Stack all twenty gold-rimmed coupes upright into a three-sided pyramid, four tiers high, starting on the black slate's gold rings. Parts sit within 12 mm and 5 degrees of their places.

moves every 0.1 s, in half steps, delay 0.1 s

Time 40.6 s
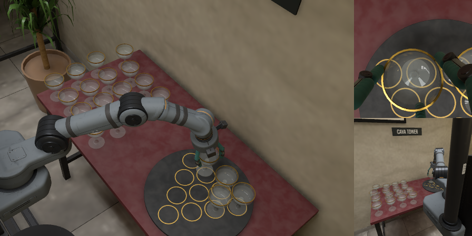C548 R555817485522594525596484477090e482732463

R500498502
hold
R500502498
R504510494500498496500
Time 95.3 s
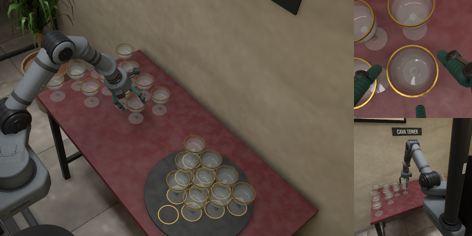C548 R475820558533590526590478461098e418712510

R510530510502500500500
R508520506
R504510504
hold
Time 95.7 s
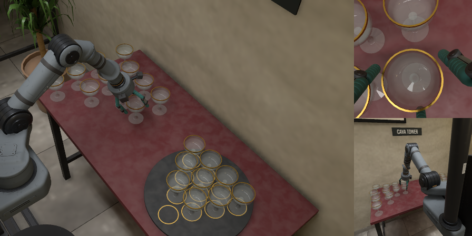C548 R478826560533590527590479461102e422717513

R500500500
hold
hold
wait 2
R500500500500500500475
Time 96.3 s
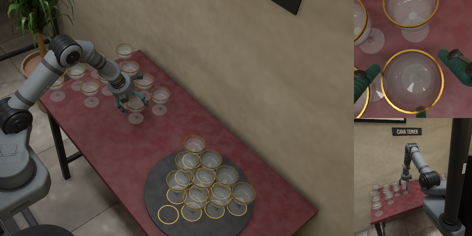C548 R478826560533590527590478461102e422717513

hold
hold
hold
hold
